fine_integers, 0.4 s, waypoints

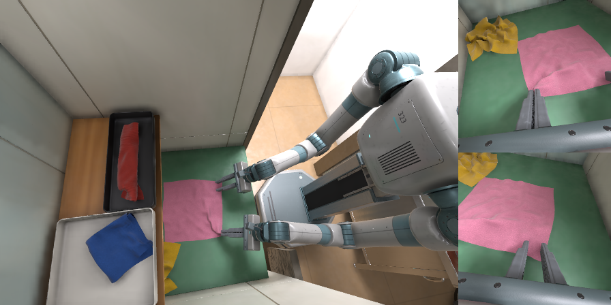R 613 -57 821, 67 -1 -74, -1 -100 0, 27. L 615 156 841, 66 -12 -74, -17 -98 0, 2. Base. Camera 723 210 1850, -16 -38 -91, -98 14 12
61264,-5696,82090,29267,-59,11262,2723,61534,15556,84142,28619,-2513,11030,171,0,0,0

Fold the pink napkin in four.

61227,-6056,82187,29284,-62,11215,2922,61502,15532,84158,28623,-2516,11035,0,12,-9,-4
